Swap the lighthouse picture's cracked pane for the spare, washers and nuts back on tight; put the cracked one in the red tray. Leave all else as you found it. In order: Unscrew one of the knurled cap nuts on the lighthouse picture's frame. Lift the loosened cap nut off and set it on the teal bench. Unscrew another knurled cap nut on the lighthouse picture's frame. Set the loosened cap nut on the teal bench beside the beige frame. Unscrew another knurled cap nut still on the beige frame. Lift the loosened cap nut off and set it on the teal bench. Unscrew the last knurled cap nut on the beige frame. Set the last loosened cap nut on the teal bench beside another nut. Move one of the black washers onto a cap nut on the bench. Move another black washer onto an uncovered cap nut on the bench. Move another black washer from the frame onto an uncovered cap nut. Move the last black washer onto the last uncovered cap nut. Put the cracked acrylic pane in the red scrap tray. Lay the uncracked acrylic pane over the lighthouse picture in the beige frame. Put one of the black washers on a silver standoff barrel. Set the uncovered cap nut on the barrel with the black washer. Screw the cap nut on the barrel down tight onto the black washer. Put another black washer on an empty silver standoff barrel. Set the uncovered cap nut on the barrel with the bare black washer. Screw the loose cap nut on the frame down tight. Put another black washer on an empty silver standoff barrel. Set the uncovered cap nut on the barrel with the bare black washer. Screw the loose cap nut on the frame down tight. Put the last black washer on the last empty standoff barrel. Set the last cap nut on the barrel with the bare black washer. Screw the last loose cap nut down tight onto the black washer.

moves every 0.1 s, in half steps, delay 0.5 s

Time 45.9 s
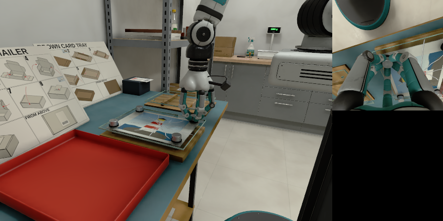C520 R524561411500600500400500500021t500481645i517495646m510515646r489515646l482493646e570408415

R503498501500396500500
R503498501500396500500
R503498501500394500500
R501498502501396502500i490504495m493492496l510504495
R503498501501396502500
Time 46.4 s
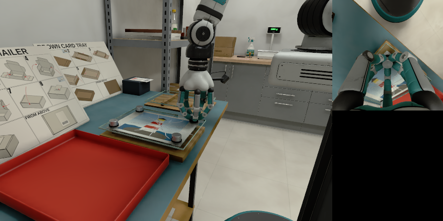C520 R524561411500600499445500417021t500481645i517494646m512514646r489515646l482494645e570408415

R503494501500396500500
R501492502500396500500
R501492502500396500500
R502490499500402500500
R502478499500440500500
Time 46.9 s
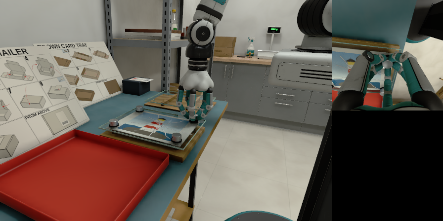C520 R524561412500600500539500408021t500481645i517494646m512514646r490515646l482494645e570408415

R503466501500478500500
R505460502
R503462501i490504494m492492494r505492495
R503476501
hold
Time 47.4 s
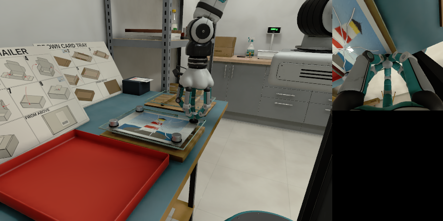C520 R524559411501600500597500477021t500481645i517494646m511514646r489515646l482494645e571407415

R503498501
hold
R503498505498508501500
R504502527498544501500
R508504552500584500500
